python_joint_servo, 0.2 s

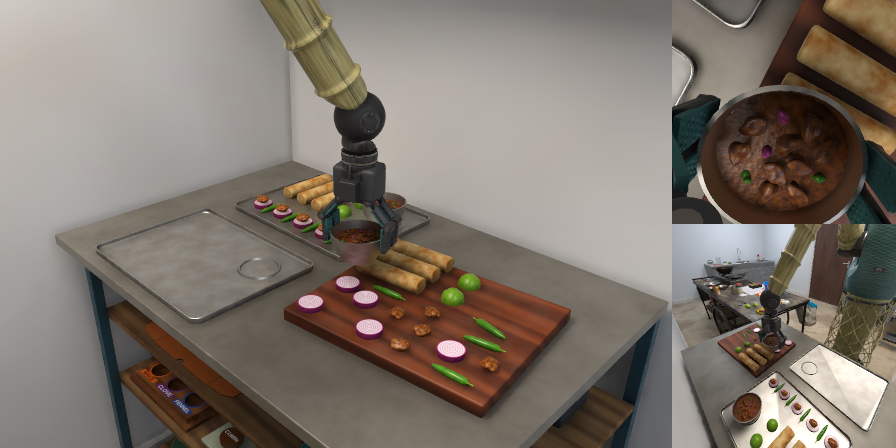R joints 117 -3 -18 91 34 -31 -39, 790 -352 108, 0 -1 -100, 7 -100 1, 103. Torso joints 799. Base. Camera -115 -866 639, 77 48 -43, 53 -85 0
arm.servo_j([2.040, -0.059, -0.313, 1.588, 0.587, -0.549, -0.677])
arm.gripper.move(0.103)
torso.move(0.799)
base.move(0.000, 0.000, 0.000)

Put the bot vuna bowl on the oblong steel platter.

arm.servo_j([2.068, -0.072, -0.235, 1.626, 0.502, -0.511, -0.845])
arm.gripper.move(0.095)
